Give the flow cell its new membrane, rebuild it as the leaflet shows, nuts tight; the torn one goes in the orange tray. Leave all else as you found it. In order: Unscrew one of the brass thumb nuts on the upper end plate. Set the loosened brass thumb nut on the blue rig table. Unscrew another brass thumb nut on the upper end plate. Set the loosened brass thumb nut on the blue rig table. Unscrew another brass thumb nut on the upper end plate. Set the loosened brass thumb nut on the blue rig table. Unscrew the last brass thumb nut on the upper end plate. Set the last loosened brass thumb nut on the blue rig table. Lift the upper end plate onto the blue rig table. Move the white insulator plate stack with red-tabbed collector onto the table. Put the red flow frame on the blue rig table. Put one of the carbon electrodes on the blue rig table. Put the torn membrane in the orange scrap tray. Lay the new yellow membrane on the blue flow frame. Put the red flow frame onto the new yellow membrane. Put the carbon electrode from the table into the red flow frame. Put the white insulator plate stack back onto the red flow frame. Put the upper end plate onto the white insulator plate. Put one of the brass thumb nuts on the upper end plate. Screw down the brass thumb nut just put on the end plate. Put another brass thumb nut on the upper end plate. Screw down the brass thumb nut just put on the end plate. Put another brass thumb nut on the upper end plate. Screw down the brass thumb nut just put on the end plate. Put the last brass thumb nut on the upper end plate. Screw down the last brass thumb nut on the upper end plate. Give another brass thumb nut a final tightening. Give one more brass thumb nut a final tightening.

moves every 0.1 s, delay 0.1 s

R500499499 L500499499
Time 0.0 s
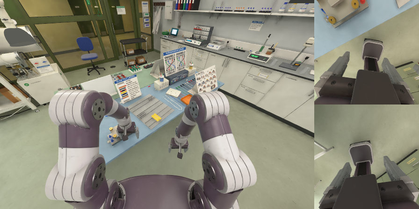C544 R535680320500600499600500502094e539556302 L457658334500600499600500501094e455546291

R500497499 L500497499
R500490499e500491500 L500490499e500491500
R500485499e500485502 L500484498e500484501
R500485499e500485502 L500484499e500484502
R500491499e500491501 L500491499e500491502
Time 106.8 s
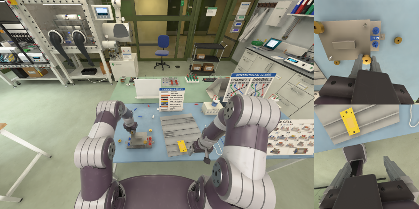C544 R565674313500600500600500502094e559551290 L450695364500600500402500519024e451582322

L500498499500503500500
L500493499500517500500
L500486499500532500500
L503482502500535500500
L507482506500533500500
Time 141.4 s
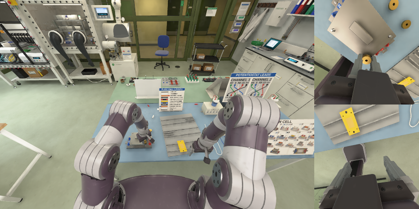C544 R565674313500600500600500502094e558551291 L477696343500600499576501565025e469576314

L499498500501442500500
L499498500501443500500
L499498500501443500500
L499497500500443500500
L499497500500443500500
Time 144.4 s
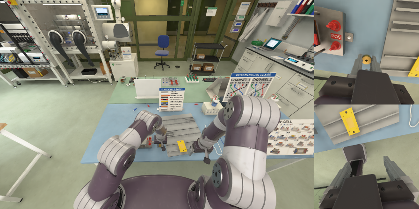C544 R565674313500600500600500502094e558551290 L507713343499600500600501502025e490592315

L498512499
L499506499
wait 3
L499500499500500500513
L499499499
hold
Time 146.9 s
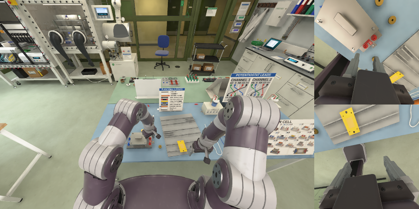C544 R565674313500600500600500502094e558551290 L485690348501600500576499565041e473573314

L455499509500459500503
L463506508500466500500
L473514506500474501500
L485518503500477501500
L495518500500479501500
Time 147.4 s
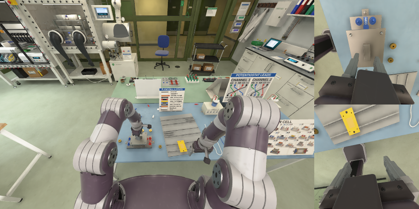C544 R565674313500600500600500502094e559551290 L465692353501600500518500598044e461575318

L499511499501487501500
hold
hold
hold
hold
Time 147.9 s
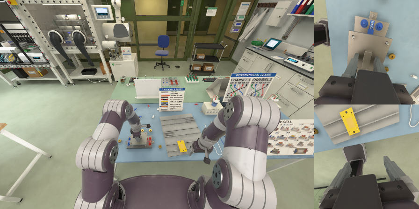C544 R565674313500600500600500502094e558551290 L464697353500600500498500600044e460579319

L499500499500500500468
hold
hold
hold
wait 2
L500493498500500500490
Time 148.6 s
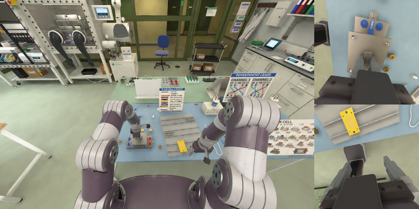C544 R565674313500600500600500502094e558551290 L464698353500600500498500600019e460579319

L500487498
L500483498
L498481498
L487479497
L473480496
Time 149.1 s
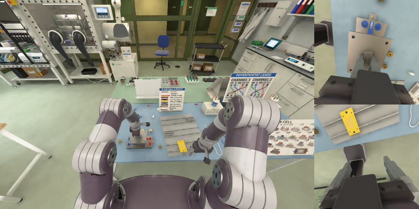C544 R565674312500600500600500502094e558551290 L463691353500600500498500600019e460574317

L459488496
L449496495
L446500494
L446501493
L447503493
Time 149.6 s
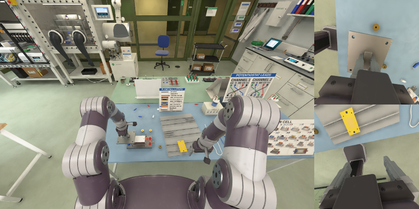C544 R565674313500600500600500502094e559551290 L439688350501600500498500600019e446570314

L447507494
L449513494
L450517494
L450520494
L452522494
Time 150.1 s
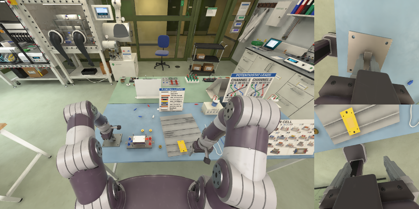C544 R565674313500600500600500502094e559551290 L411695348501600500498500600019e428577314

L461525495
L471526496
L484524498
L495520499
L500515499
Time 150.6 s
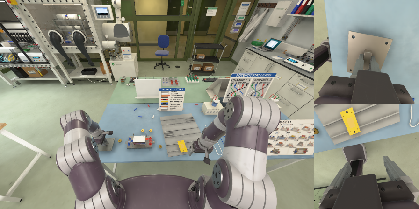C544 R565674313500600500600500502094e559551290 L395710346500600500498500600019e415592315

L501510500
L501505499
hold
L501498499
hold
hold
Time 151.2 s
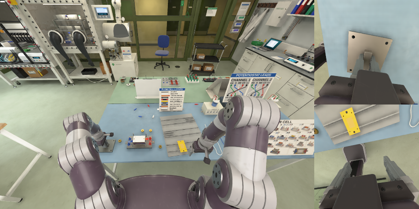C544 R565674313500600500600500502094e559551290 L395714346500600500498500600019e414597316

L501500499
L501501499
L501497499
hold
hold
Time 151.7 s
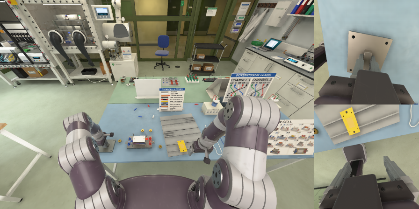C544 R565674313500600500600500502094e559551290 L395714346500600500498500600019e414597316

hold
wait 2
L500499499500500500524
hold
L501498500
hold
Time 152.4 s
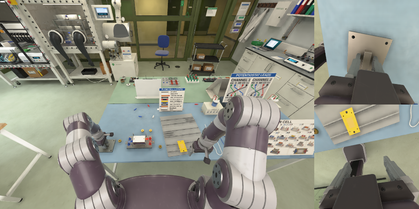C544 R565674313500600500600500502094e559551290 L394714346500600500498500600044e414597316

hold
hold
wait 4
L501498498
hold
L501499499
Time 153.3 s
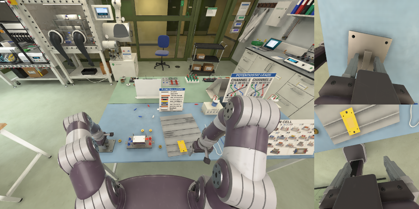C544 R565674313500600500600500502094e559551290 L395714346500600500498500600043e414596316

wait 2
L501492499
L503484499500500500503
L513476500
L526472502500500500505
L539474503
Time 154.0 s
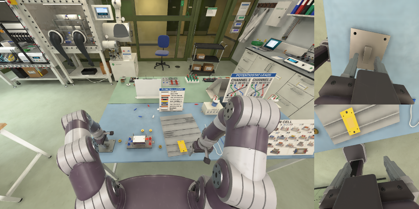C544 R565674313500600500600500502094e559551290 L397708346500600500498500600046e416591315

L547479504500500500504
L550482505
L551482505499500499505
L551483505
L551485504500500499504
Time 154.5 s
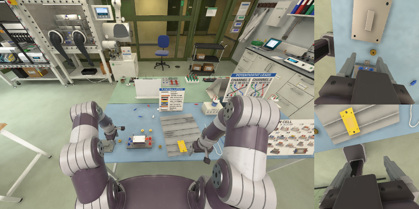C544 R565674313500600500600500502094e558551290 L421696349499600500498500600059e433578316

L552488504
L553491504500500499504
L553495505
L552499505500500499503
L545506504
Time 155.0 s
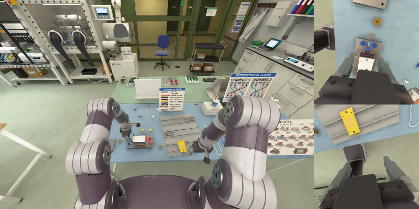C544 R565674313500600500600500502094e558551290 L449691352499600500498500600067e451573316

L535514503
L519520501
L506523500
L501522499
L500518499
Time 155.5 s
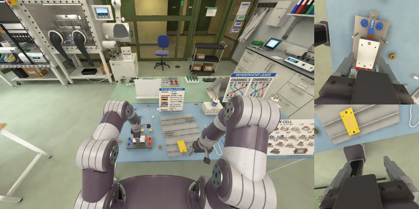C544 R565674313500600500600500502094e558551290 L464699354499600500498500600070e460580320

L499510499
hold
hold
hold
hold
hold
